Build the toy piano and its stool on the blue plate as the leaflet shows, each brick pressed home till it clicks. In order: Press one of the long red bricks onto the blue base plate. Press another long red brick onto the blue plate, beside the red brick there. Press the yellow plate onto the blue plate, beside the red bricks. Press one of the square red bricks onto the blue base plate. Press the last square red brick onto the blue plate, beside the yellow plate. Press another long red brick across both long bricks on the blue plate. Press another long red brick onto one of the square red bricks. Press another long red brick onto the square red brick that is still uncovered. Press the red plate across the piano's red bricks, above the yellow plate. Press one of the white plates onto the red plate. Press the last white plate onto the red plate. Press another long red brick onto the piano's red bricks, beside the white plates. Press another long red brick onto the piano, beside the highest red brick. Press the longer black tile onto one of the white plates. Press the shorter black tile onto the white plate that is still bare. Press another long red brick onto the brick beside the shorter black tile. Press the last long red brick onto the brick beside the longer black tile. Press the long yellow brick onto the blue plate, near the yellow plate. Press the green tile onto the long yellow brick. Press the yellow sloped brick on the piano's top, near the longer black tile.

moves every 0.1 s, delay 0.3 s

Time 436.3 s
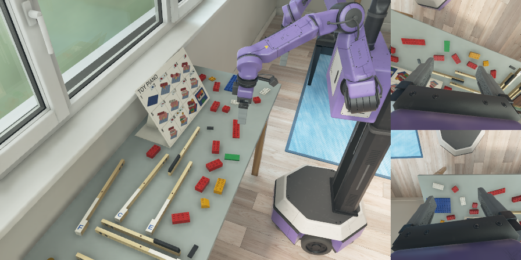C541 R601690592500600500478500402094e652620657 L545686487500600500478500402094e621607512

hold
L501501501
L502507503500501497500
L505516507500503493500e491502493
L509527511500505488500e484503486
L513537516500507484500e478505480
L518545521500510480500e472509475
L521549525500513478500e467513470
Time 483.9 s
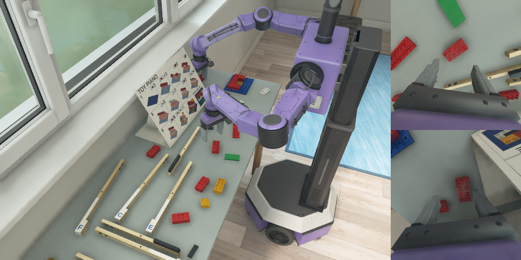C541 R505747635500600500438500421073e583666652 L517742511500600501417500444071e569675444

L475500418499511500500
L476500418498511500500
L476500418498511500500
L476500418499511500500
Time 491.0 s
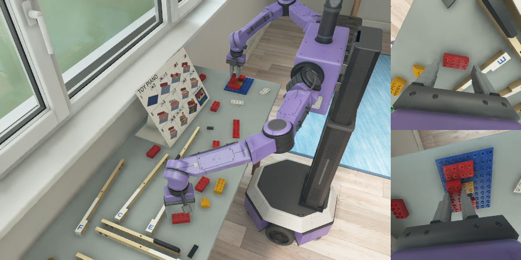C541 R553745644499600500592501461025e619663688 L488747423500600500401500484071e567674445

R500519501 L498500501
hold
hold
hold
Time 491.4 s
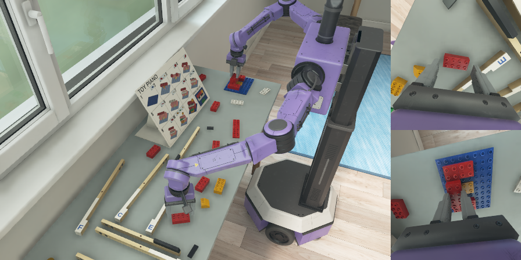C541 R553745644499600500592501461025e619664688 L488747422500600500401500485071e567674445

R500508501
R500500501
R500497501
R499497501
hold
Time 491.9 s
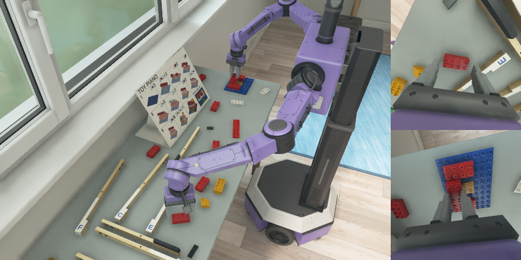C541 R553745644499600500592501461025e619664688 L488747422500600500401500484071e567674445

R500499500
R500502500
R500505500
R500506500
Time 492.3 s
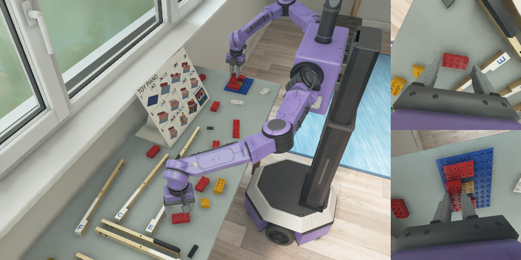C541 R553744644500600500592500462025e619663688 L488746423500600500401500484071e567674445

R500507500
R500509501
R500512501
R500515501
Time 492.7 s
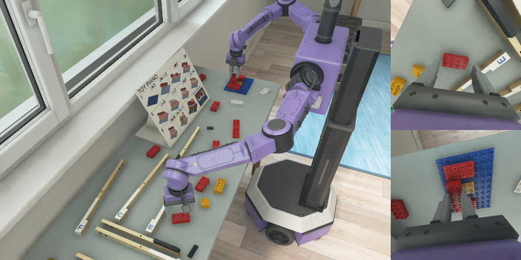C541 R553745644500600500592500462025e619663688 L488747423500600500401500484071e567674445

R500517501
Re500509501
hold
hold
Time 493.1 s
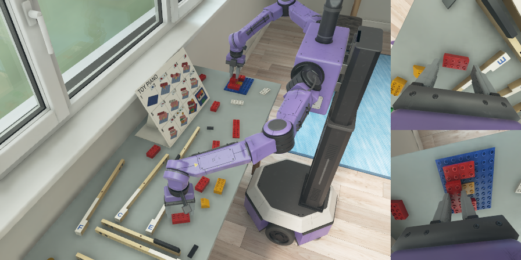C541 R553746644500600500592500462025e619664688 L488747422500600500401500484071e567674445

hold
hold
R501507501 L498509502
R501501501 L499518503
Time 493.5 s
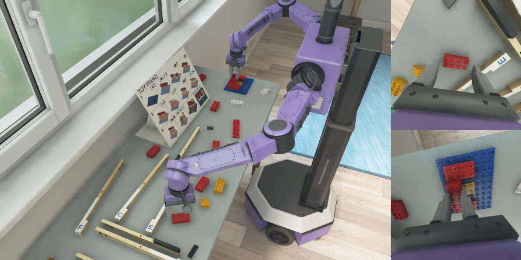C541 R553746644499600500592501462025e619664688 L488747422500600500401500484071e567674445

R500500501 L499523503
R500499500 L500521501
L500515500
L500509500
hold
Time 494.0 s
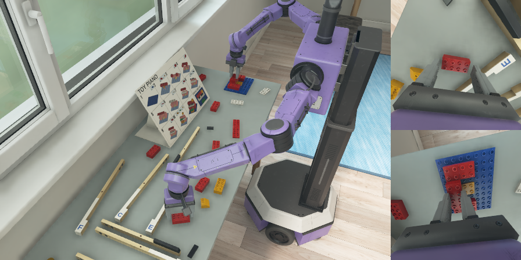C541 R553746645500600500592500461025e619664688 L488752423500600500401500484071e565674446

R500500500500500500510 L500502500500500500460
R501500501500500500508 L501501500500500500460
L501500500500500500460
L500500500500500500490
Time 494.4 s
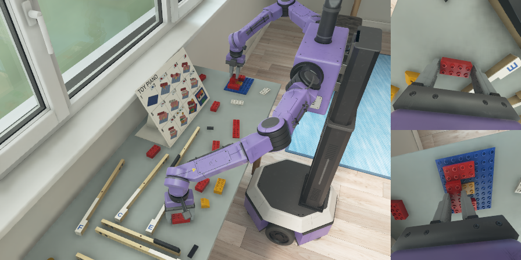C541 R553746644500600500592500461025e619664688 L488755423500600500401500484071e564674447

R500499500 L500499500500500500490
R500494500 L500492500500500500490
R499489500 L501482502
R493487501 L503469509500501500500
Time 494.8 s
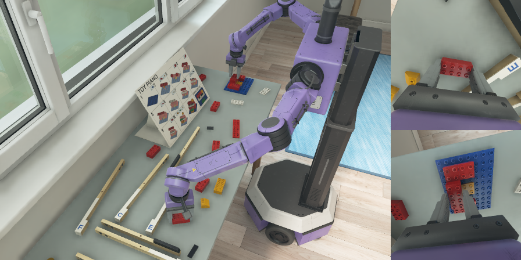C541 R553746645500600500592500461033e620664688 L488755423500600500401500484062e564674447

R485489502 L506462518500502500500
R468490506e481500490 L510467535500503500500
R451489509e470501483 L515477551500504500500
R437488511e461504476 L519488566500505500500
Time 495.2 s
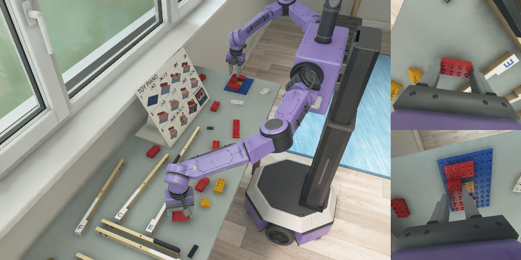C541 R552743645500600500592500461033e620662688 L488750424500600500401500485062e567675445

R431487511e457504470 L522494575500506499500
R434491510e458506467 L523497579500506499500
R443496509e463510468 L524498581501506499500
R460504507 L525499582501506499500
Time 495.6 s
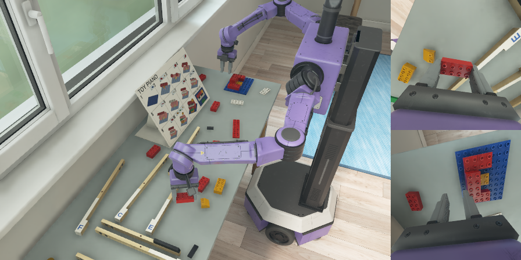C541 R535739648501600500592499461033e607663681 L494741442499600499401499490062e579681441

R476509504 L525499583501506499500
R489509502 L526499583501506499500
L526499583501506499500
L526499583501506499500
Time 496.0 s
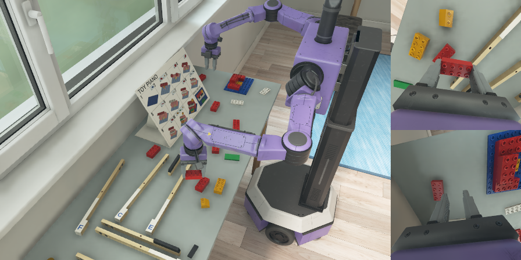C541 R518738651501600499592499461033e596666672 L501740468499600499400499496062e581682440

L525499583501506499500
L525499582501506499500
L526500582501507499500
L526500582501507499500
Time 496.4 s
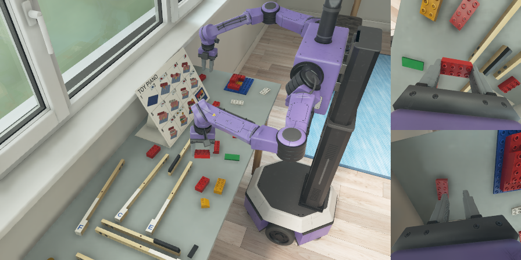C541 R516740651500600500592500461033e596667671 L510739495499600499400499503062e573677443

L526500582501506499500
L526499582501506499500
L526499582501506499500
L526499583501506499500
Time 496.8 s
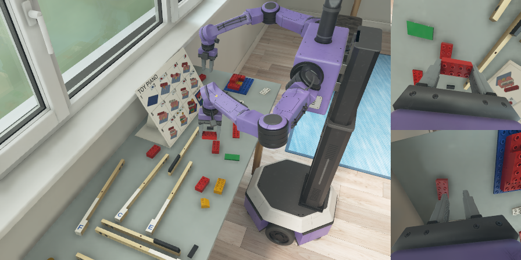C541 R516740651500600500592500461033e596667671 L517739519499600499400499510062e560670449

L526500582501506499500e457475574
L526499583501506499500e464482578
L526499583501506499500e471490580
L526499583501506499500
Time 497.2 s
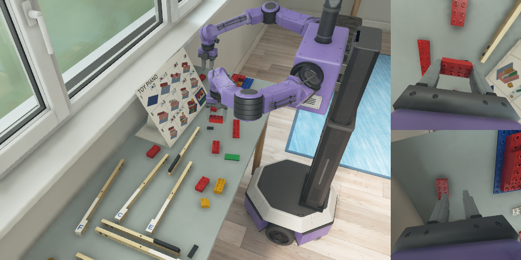C541 R516740651500600500592500461033e596667671 L526738550499600499402500517062e539655475

L526500583501506500500
L526500583501506500500e494501581
L526499583501506500500
L526499582501506499500
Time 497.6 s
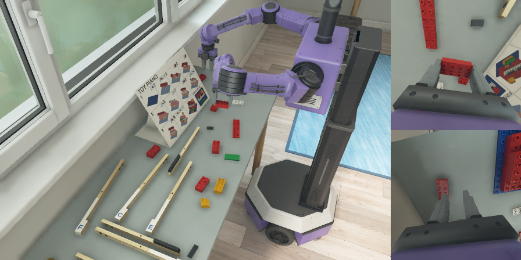C541 R516740651500600500592500461033e596667671 L534738577500600499403500524062e531652503

R500500500 L526499582502506499500e514511576
L526500579502506499500e519515571
L524502574501506500500e523519565
L520507560501505500500
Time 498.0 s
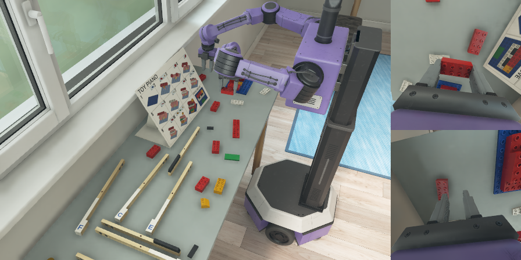C541 R516740651500600500592500461033e596667671 L542737600499600499405500530062e532652523

L515512543
L509514525501502500500
L505512512
L503509505
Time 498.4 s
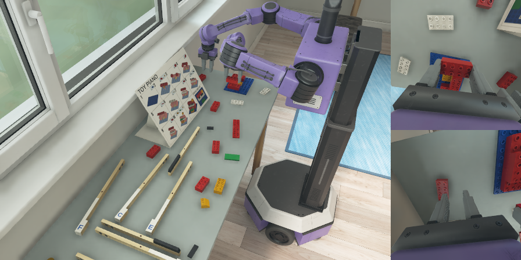C541 R516740652500600500592500461033e596667671 L550738627500600499407500537062e541659549

L501505502
hold
hold
hold
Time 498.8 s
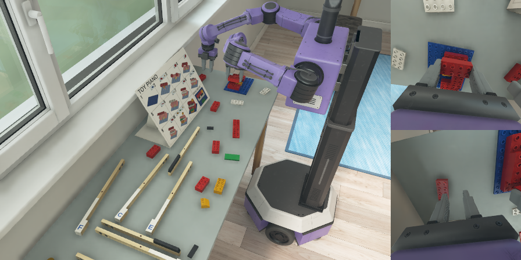C541 R516740651500600500592500461033e596667671 L552742631500600500408500538062e542662552

L501507499500501499500
L501513499
L501515500
L500512501
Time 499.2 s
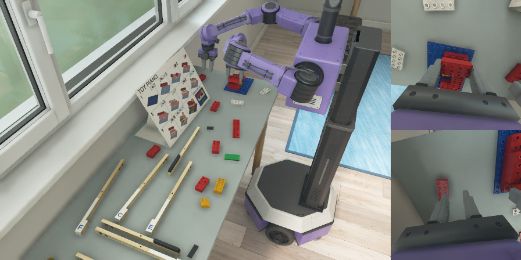C541 R516740651500600500592500461033e596667671 L552743631500600500408500538062e542662552

L500508501
L500505501
L500504500
L500504500
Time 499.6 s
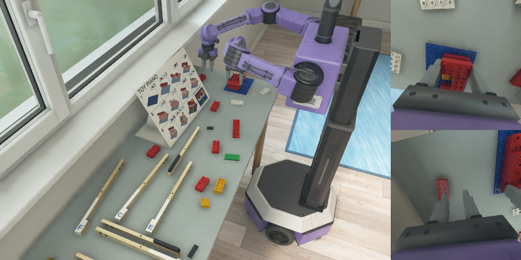C541 R516740651500600500592500461033e596667671 L552747632500600500408501539062e543664553

L500506500
L500507500
L500510500
L500513500500500500500e499510499
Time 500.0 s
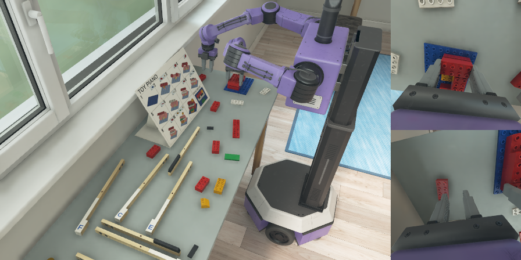C541 R516740651500600500592500461033e596667671 L552748632500600500408500539062e543665553

L500516500
L500516500
L500516500
hold
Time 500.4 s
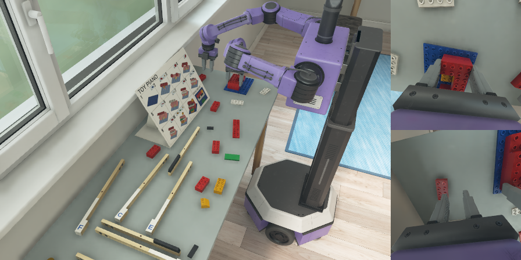C541 R516739651500600500592500461033e596667671 L552749632500600500408500539062e543666553

hold
L500508500
L500501500
L500500500
L500500500500500500510
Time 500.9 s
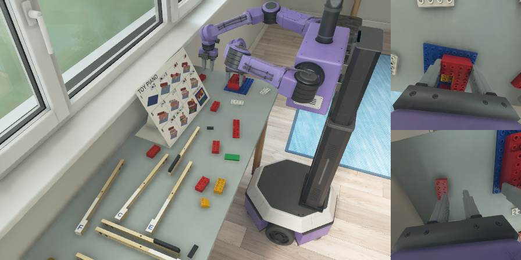C541 R516739651500600500592500461033e596667671 L552749632500600500408500539062e543666553

L500500499500500500508
R500499500500501500539 L501498499
R499500500500506500500 L500493499
R498502501500513500500 L500488499
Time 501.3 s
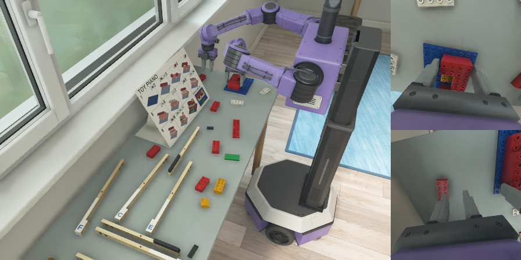C541 R516740652500600500592500461033e596667671 L552749632500600500408500539072e543666553

R495504502500526500500 L500483497
R493505502500538500500e494500493 L500480490500499500500
R491507503500548500500 L499481472500497500500e486482473
R490507503500554500500 L498486451500495500463e480478458
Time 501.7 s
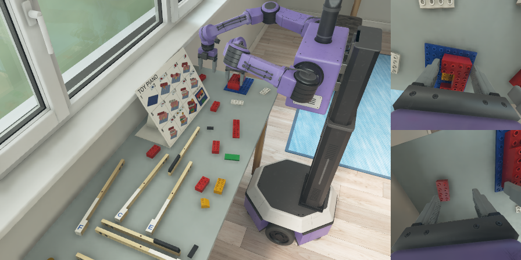C541 R515740652500600500586500449072e595666670 L552746631500600500408500539070e542663552

R489508503501557500500 L497492432500493500500e476479442
R488508503501558500500 L498497420499492499500e478479433
R488508504500558500500 L498500415499491499500e483481429
R489507504500557500500 L499501413499491499500e489483426
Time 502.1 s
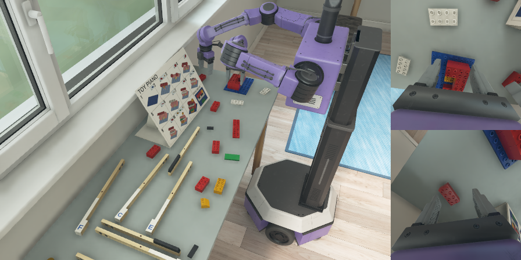C541 R512743653500600500543500410072e592667667 L551741618499600501406499534034e537656540

R490507504500553501500 L499502413499491499500e495487423
R491506503500547500500 L499502413499492499500e501492418
R494505502500536500500 L498502412499492500500e508498414
R496503501500525500500 L498502413499492500500e517503411
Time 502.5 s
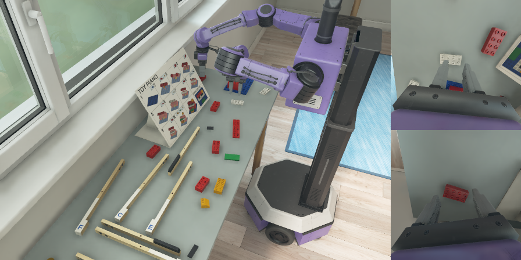C541 R508745654500600500478500402072e589667662 L550741590500600501403499524033e531650515

L499505420499492500500e523510415
L500509430499492499500e527516425
L501514451499494499500
L501517470
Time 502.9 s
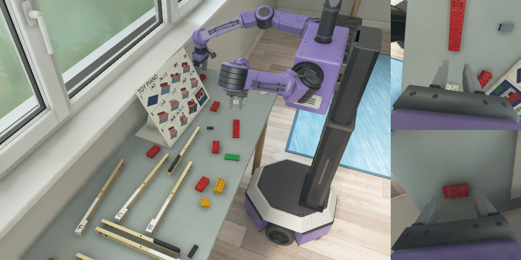C541 R507747655500600500447500415072e587668659 L548741564499600501401499516033e533650493

R500501501500500500500 L501514486499498500500
L500508495
hold
hold
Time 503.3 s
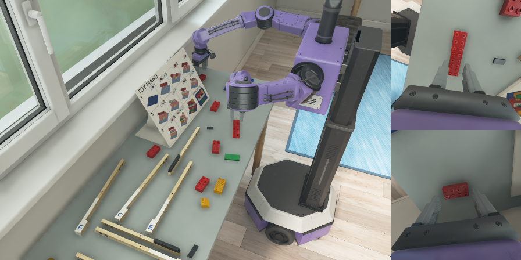C541 R507747655500600500445500416072e587668659 L548746548500600501400500510033e541656472

hold
R500509499
R500517499
R501523499
R500521500
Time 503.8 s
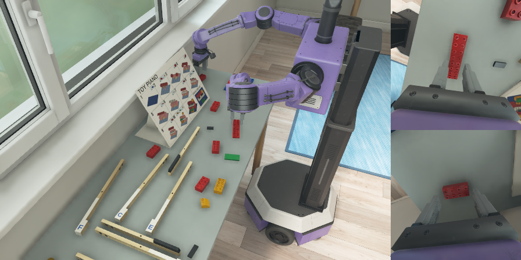C541 R507747655500600500445500416072e587668659 L548747548500600500400500509033e540656472

R500516500
R500510500
hold
R500502500500500500460
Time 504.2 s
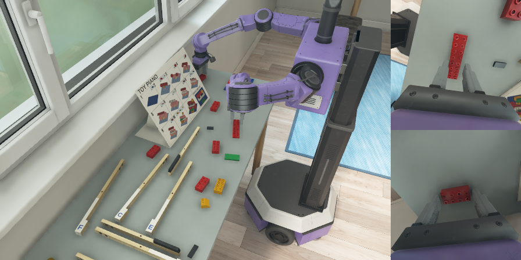C541 R507754655500600500445500416072e586672657 L548747548500600500400500509033e540656472

R500501500500500500460
R501500500500500500460
R501500500500500500490
R500499500500500500490
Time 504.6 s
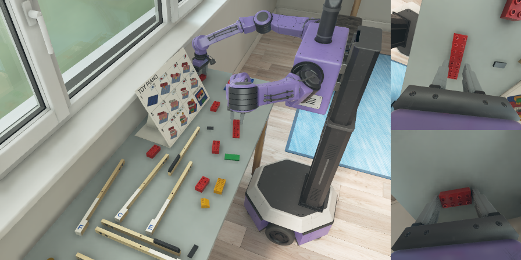C541 R507755655500600500445500416063e586673657 L548747548500600500400500509033e540656472

R500492500500500500490
R501483500500501500500
R507470500500505500500
R515462500500511500500
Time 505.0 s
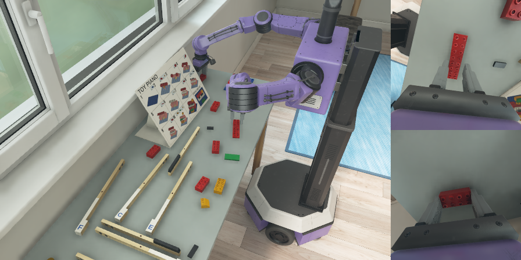C541 R507755655500600500445500416062e586672657 L548747548500600500400500509033e540656472

R531464501500522500500e526458531
R547472501500534500500e535455536
R563482500499544500500
R573489500499550499500
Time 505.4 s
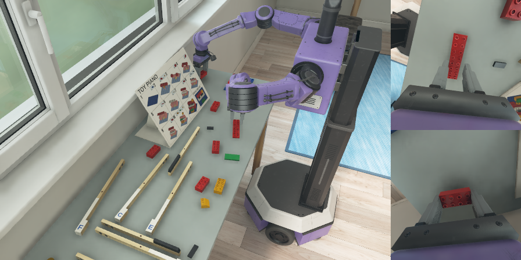C541 R509746655500600500439500421062e590662663 L548747548500600500400500509033e540656472

R579492499499553499500e550454526
R580494499499554499500e551458520
R576496499499552499500e548463515
R569500500499547499500e542469509
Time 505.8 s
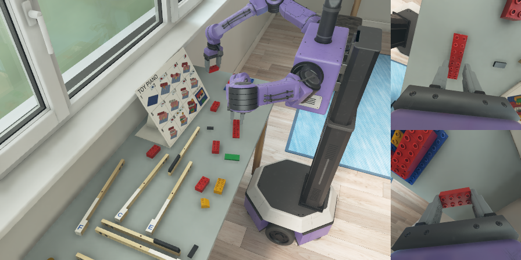C541 R529739655499600500409499459062e605646674 L548747548500600500400500509033e540656472

R553505500499538498500e529479504
R537510499499528498500e516488501
R521511499500518499500e505495499
R510510500500511499500
